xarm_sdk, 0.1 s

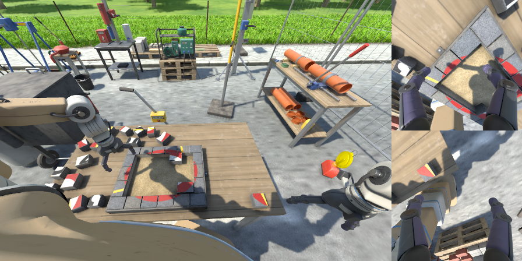R 307 -296 1007, 0 0 -100, -14 -99 0, 126, tips 0 -74 146, 0 74 147. L 272 476 923, 0 -1 -100, 93 -36 1, 106, tips 0 61 146, 0 -61 147. Base. Camera 90 29 1484, 64 24 -73, 35 -94 0
right.set_servo_cartesian([307.0, -296.4, 1006.7, -179.9, 0.0, -8.1])
right.set_gripper_position(850)
right.move_thumb(0.0, -74.5, 146.1)
right.move_index(0.0, 73.8, 146.7)
left.set_servo_cartesian([272.4, 475.6, 922.9, 179.7, 0.4, 69.0])
left.set_gripper_position(713)
left.move_thumb(0.0, 61.1, 146.3)
left.move_index(0.0, -61.2, 146.6)
base.move(0.0, 0.0, 0.0)

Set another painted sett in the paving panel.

right.set_servo_cartesian([307.0, -296.4, 1006.6, -180.0, 0.0, -8.0])
right.move_thumb(0.0, -74.4, 146.1)
right.move_index(0.0, 73.6, 146.8)
left.set_servo_cartesian([235.5, 529.8, 922.2, 180.0, 0.0, 82.5])
left.set_gripper_position(716)
left.move_thumb(0.0, 61.2, 146.3)
left.move_index(0.0, -61.1, 146.7)
base.move(0.1, 0.0, 0.0)
